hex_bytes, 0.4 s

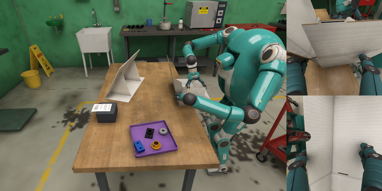R 392 658 1100, 24 95 -18, -97 23 -5, 126, tips 0 -76 145, 12 74 147, -12 74 147. L 278 621 935, 17 51 84, 98 3 -22, 126, tips 0 74 146, 12 -78 145, -12 -74 147. Base. Camera 1495, -1 54 84, 100 2 0

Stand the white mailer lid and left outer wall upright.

80080080080080080000080080080080080080080080C7FA82D8D782176E8217680BA80080080080082E813800800800800800800
